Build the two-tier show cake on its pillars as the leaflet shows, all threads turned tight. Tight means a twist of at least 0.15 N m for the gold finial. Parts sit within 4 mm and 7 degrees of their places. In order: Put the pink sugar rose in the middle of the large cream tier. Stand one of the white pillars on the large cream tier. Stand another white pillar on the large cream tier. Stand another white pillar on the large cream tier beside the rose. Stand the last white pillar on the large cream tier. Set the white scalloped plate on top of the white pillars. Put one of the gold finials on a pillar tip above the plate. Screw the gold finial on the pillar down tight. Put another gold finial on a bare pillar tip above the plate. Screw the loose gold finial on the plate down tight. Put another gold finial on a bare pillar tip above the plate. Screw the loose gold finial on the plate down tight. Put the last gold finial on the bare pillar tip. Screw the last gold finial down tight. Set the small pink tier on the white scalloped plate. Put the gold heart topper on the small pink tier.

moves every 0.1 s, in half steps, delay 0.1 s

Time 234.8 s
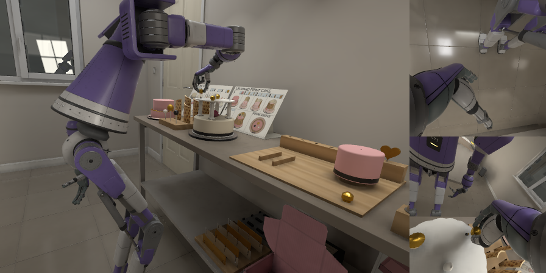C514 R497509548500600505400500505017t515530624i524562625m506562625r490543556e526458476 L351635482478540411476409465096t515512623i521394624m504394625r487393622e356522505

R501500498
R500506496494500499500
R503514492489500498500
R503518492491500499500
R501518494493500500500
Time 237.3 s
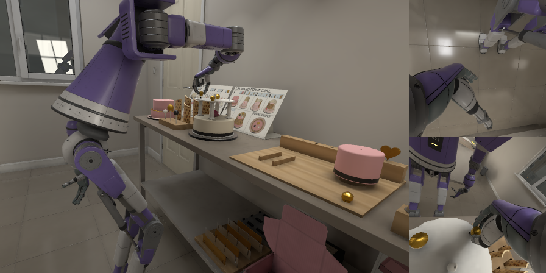C514 R497512547502600503400502506016t515530624i523562625m506562625r490543556e526459475 L351635482478540411476409465096t515512623i521394624m504394625r487393622e356522505

R500512500
R499512502
R500508500
hold
hold
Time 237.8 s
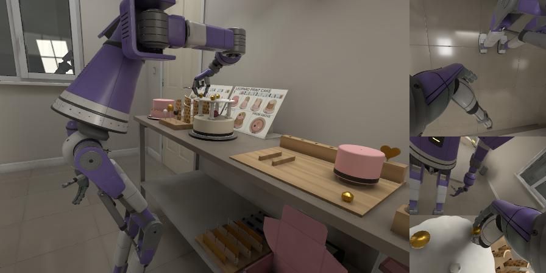C514 R497515546502600504400502506016t515530624i523562625m506562625r490543556e527460475 L351635482478540411476409465096t515512623i521394624m504394625r487393622e356522505

hold
R500504500498548499500
R500504500498596499500e539468430
R501502498500610500500
R502502501502604501500t501520493e513418449
R501502503502588501500
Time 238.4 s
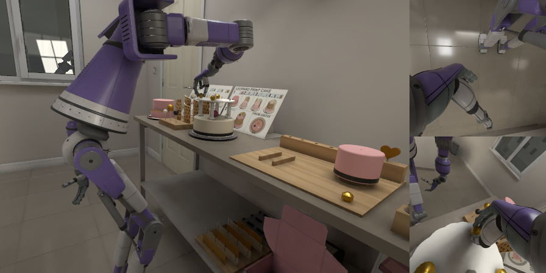C514 R497515546504600502416503554016t515530624i524562625m506562625r490543556e532455464 L351635482478540411476409465096t515512623i521394624m504394625r487393622e355522505

R500502500502566501500
R500502500502550501500e471420505
R501502503500546500500
R501502503500544500500
R502502501500544500500e434420534
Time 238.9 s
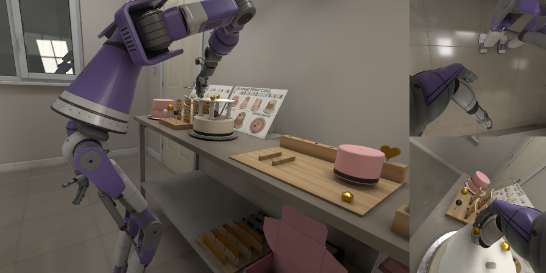C514 R497515546504600500462501593016t515530624i524562625m506562625r490543556e526431463 L351635482478540411476409465096t515512623i521394624m504394625r487393622e355522505

R501504498498544499500e455450524
R500504500498546499500e493496507
R502504501500546500500e523530498
R502502501502546501500e531544496
R502502501500548500500e520538505
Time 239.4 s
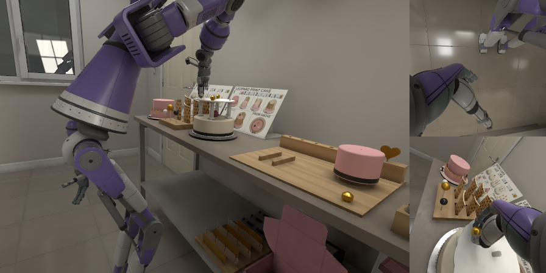C514 R497515546504600498502502600016t514530624i524562625m506562625r490543556e520423466 L350635482478540411476409466096t515512623i521394624m504394625r487393622e356522505

R502504501500572500500
R502504501498600499500e481528554
R502504501500616500500
R502502501500622500500e469548573
R502502501500622500500e482594571
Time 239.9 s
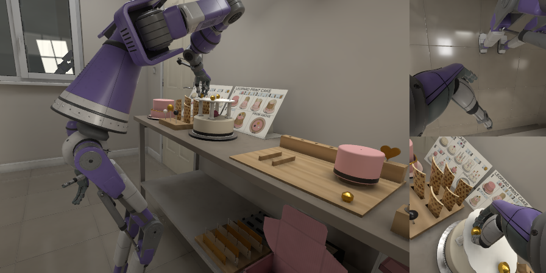C514 R497515547502600497567501574016t514530624i524562625m506562625r490543556e518431475 L350635482478540411476409465096t515512623i521394624m504394625r487393622e356522505

R500502500498620499500e488632565
R502504497497622501500e470620564
R500504496497624501500
R500504496497622501500e446530549
R499504497497618501500e443496542
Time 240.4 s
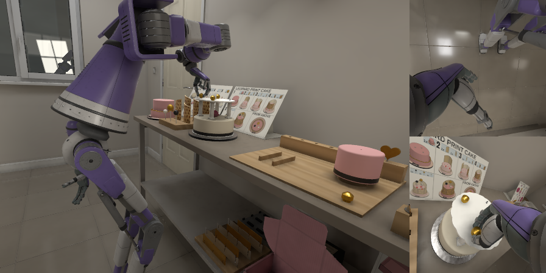C514 R497515547498600498592501462016t514530624i523561625m506562625r490543556e509456494 L351635482478540411476409465096t515512623i521394624m504394625r487393622e355522505

R499502497497580501500
R498502499499534502500
hold
Rt503520494
Rt503518495i499493498m500491497
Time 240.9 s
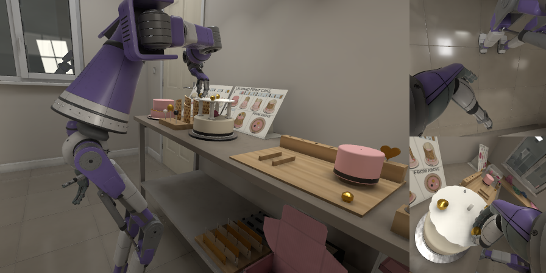C514 R497515547497600499565501424016t514530624i523561625m506562625r490543556e504455497 L351635482478540411476409465096t515512623i521394624m504394625r487393622e355522505

R499502497499496502500t501507498i499497499m500496499e500492500
R499502497499486502500t499500500i500501500m500501500
R499504497500452500500t499499500i500501500e520498487
R498502499500412500500t499499500i500502500m500502500e537500474
R500500500500388500500t500498500i500502500m500503500e554502458
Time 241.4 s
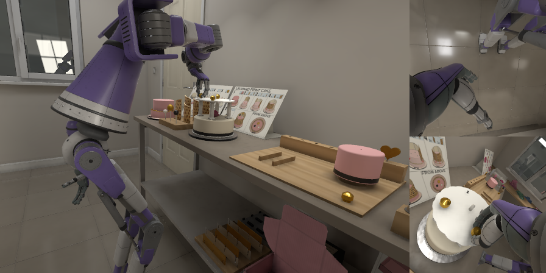C514 R497515546498600498581501442020t514528624i524563625m506563625r490543556e508454494 L351635482478540411476409466096t515512623i521394624m504394625r487393622e356522505

R500500500500380500500t500497500i500504500m500504500e563508447
R500500500500384500500t500497499i500503500
R500498500500384500500
R498498499502384501500t500499500i500501500m500502500r500498504
R498500499502384501500t501500501i500501500r500499505e558486414
